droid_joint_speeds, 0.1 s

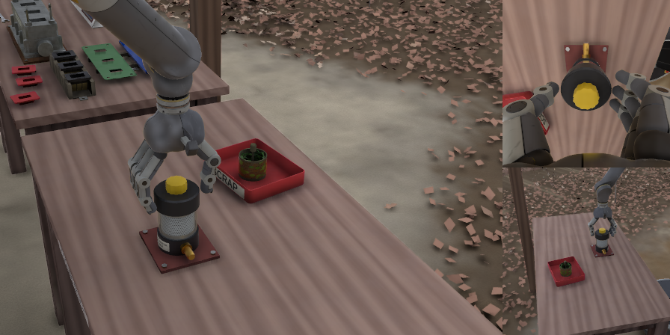R joints 30 47 33 98 -48 53 -169, 628 -53 139, 0 0 -100, -100 9 0, 99, tips 0 -63 176, 30 60 178, 0 60 178, -30 60 178. Torso joints 864. Base. Camera 236 -1062 821, 42 76 -50, 88 -47 3

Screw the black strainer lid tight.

[-0.03, 0.00, -0.03, -0.01, 0.03, -0.01, 0.13, 0.49, 0.000, 0.040, 0.000, 0.000, -0.030, 0.000, 0.000, -0.040, 0.000, 0.000, -0.040, 0.000, 0.000, 0.000, 0.000, 0.00]
